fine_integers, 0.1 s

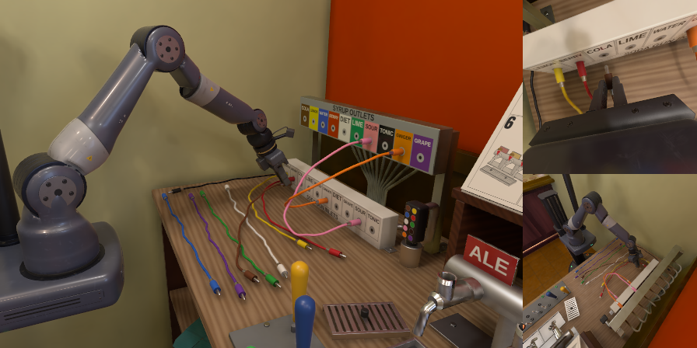R 679 163 939, 50 0 -87, 1 -100 0, 13. Base. Camera 164 -813 1335, 38 86 -32, 91 -41 0
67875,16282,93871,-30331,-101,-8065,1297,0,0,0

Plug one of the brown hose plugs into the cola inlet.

68979,16290,93355,-30368,26,-8093,0,-4,2,5
